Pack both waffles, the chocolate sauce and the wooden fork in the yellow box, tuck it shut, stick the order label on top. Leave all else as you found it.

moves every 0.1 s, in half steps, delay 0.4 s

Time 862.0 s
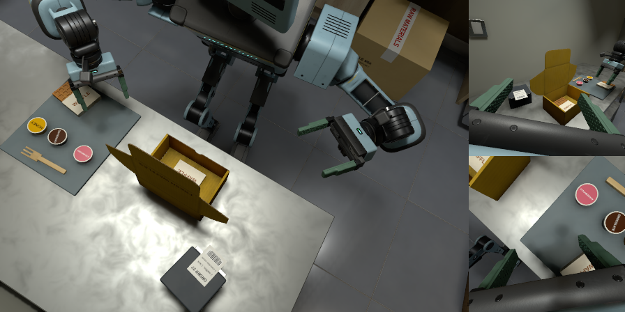C566 R438712379516594469411501455103e392685458 L566668328406508466468522592110e660720380

R422514548500466500500
R452508527500480500500
R487502509500492500500
R500500500
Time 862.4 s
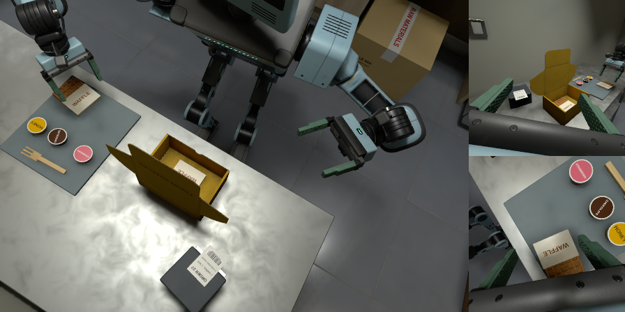C566 R419714390525593474427500432103e393686476 L566668328406508466468522592110e660720380

hold
R501506498
R511540492
R520574488500502500500
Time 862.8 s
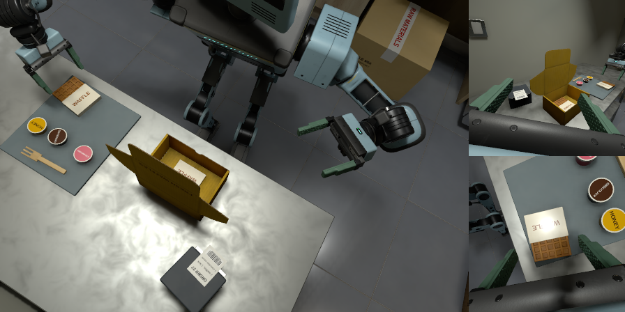C566 R408716397529593478439500420103e394686482 L566668328406508466468522592110e660720380

R519570489
R513546491
R508526493
R505514496499500502485
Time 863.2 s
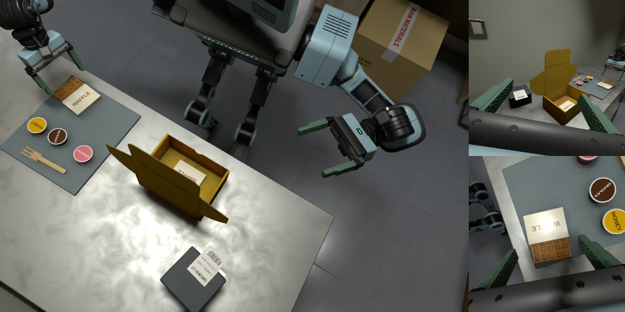C566 R409720396529593478439500420103e394686482 L566668328406508466468522592110e660720380

R503506499
R502504501500500500500
R500504500
hold
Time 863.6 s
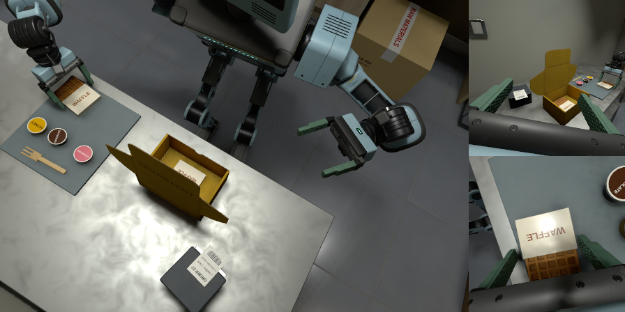C566 R412731394529593478439500421103e394688482 L566668328406508466468522592110e660720380

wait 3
R505468496500504500500
R510438489500510500500
R521442477500520500500e494490477
R531466466500530500500e494492472
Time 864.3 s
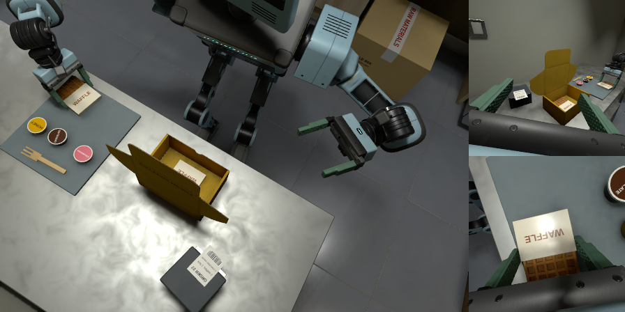C566 R412732393528593478439500421089e394688482 L566668328406508466468522592110e660720380

R534478464500536500500
R536484464500536500500
R535486462500536500500
R535486462500536500500
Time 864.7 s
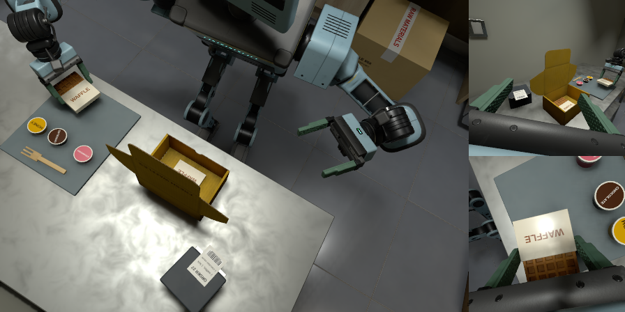C566 R416722390526593475430500428089e393687477 L566668328406508466468522592110e660720380

R534484464500536500500
R535484466499536502500
R535486466499536502500
R534486464500536500500
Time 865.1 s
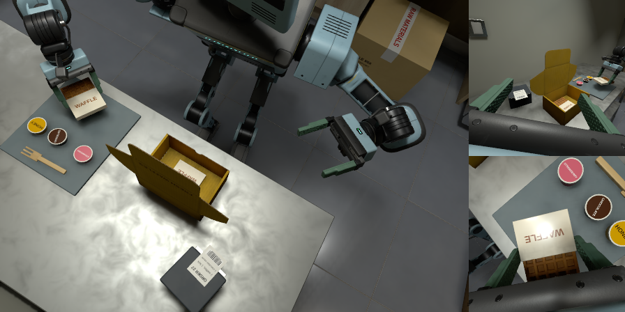C566 R423719383519593469415500447089e392687471 L566668328406508466468522592110e660720380

R534486464500536500500
R536486464500536500500e509484437
R539486464500536500500
R541486463500536500500
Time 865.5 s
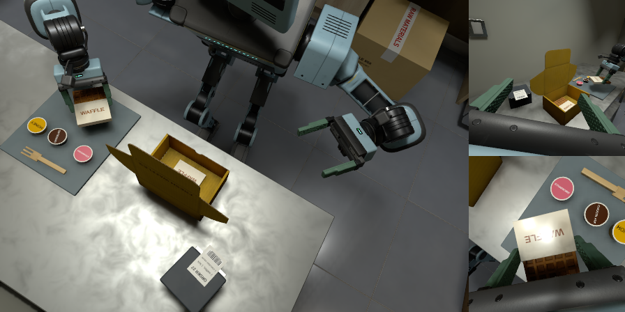C566 R430716375509593465404499472089e392686459 L566668328406508466468522592110e660720380

R549486457500536500500
R557486455499536502500
R568488450499534502500
R577490445498530499500
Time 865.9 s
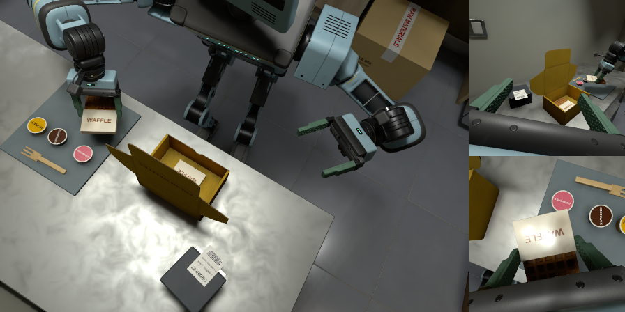C566 R439712365499593464400500503089e395683440 L566668328406508466468522592110e660720380

R584496446498522499500e562482408
R587498448499516502500e568478416
R590498447500512500500
R590500447498512499500
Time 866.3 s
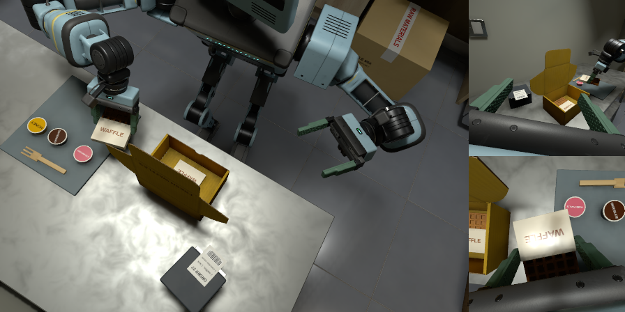C566 R451710356490593466404499526089e402680424 L566668328406508466468522592110e660720380

R587502448498512499500
R587500448500512500500
R589498449499510502500
R583498452497510501500
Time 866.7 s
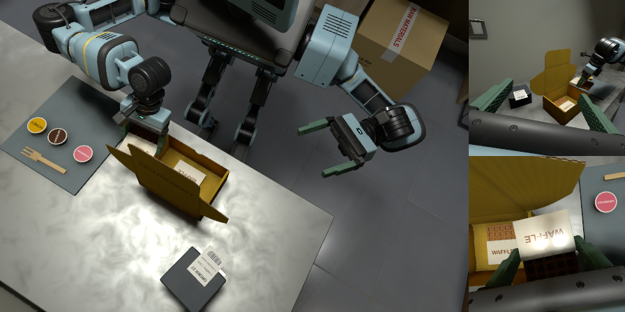C566 R470709344486593467408500540089e417676405 L566668328406508466468522592110e660720380

R551500470
hold
hold
hold
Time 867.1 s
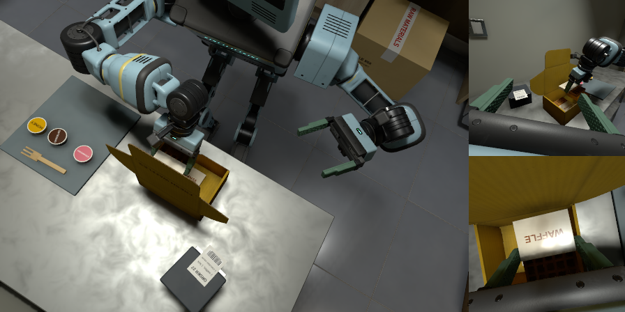C566 R489709332482593469412499548089e437674391 L566668328406508466468522592110e660720380

R499532497
R497564496
R497578496
R497572496
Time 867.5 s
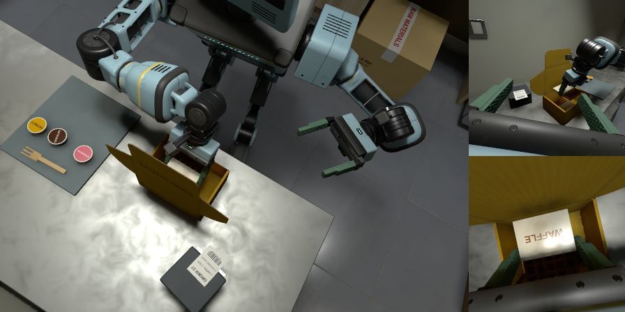C566 R496709328482593469414500551089e444674387 L566668328406508466468522592110e660720380

R496554498
R498534499
R500518500
R500508500500500500513
